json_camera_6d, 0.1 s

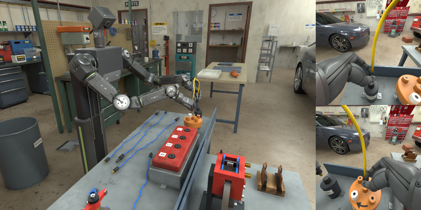R 219 16 1277, 36 55 76, 86 13 -50, 5, tips 13 27 104, 13 50 105, 5 38 53, -9 36 47, -18 35 43. L 284 -42 1422, 6 95 -32, -100 6 -1, 5, tips 14 -26 104, 15 -50 106, 5 -38 53, -8 -36 47, -18 -35 43. Base. Camera 647, -2 -94 -35
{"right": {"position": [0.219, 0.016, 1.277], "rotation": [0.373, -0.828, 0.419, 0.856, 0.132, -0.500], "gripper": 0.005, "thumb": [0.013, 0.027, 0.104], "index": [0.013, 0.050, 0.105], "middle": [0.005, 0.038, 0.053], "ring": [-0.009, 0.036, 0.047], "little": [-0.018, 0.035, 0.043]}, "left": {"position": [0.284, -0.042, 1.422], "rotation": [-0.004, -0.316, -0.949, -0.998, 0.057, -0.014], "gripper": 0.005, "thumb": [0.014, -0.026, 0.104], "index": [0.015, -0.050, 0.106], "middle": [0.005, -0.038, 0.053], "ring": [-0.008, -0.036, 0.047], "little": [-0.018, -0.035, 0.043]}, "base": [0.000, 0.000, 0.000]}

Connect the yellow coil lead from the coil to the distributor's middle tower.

{"right": {"position": [0.229, 0.018, 1.276], "rotation": [0.382, -0.836, 0.395, 0.858, 0.162, -0.487], "gripper": 0.000, "thumb": [0.015, 0.046, 0.097], "index": [0.016, 0.033, 0.098], "middle": [0.005, 0.038, 0.053], "ring": [-0.009, 0.035, 0.047], "little": [-0.018, 0.035, 0.043]}, "left": {"position": [0.293, -0.038, 1.417], "rotation": [0.016, -0.339, -0.941, -0.999, 0.029, -0.027], "gripper": 0.000, "thumb": [0.017, -0.045, 0.097], "index": [0.016, -0.031, 0.098], "middle": [0.005, -0.038, 0.053], "ring": [-0.008, -0.036, 0.046], "little": [-0.018, -0.035, 0.043]}, "base": [0.000, 0.000, 0.000]}
